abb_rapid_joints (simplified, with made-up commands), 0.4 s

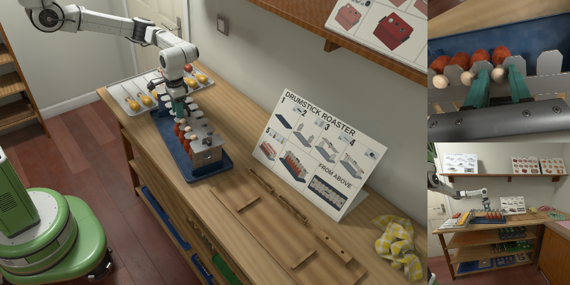R joints 7 67 83 93 -68 -94 -84, 594 -416 1064, -2 -8 -100, 23 97 -8, 33. Torso joints 595. Base. Camera 24 -1334 1905, 46 56 -68, 77 -63 0
MoveAbsJ [6.7,67.1,82.7,93.3,-67.7,-93.6,-83.5], v10, fine, tool0;
g_MoveTo 33.0;
Set_torso [594.9];
Set_base [0.0,0.0,0.0];

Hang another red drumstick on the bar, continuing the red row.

MoveAbsJ [1.9,68.0,78.9,100.2,-70.3,-91.2,-82.9], v150, fine, tool0;
Set_base [0.0,0.1,0.0];
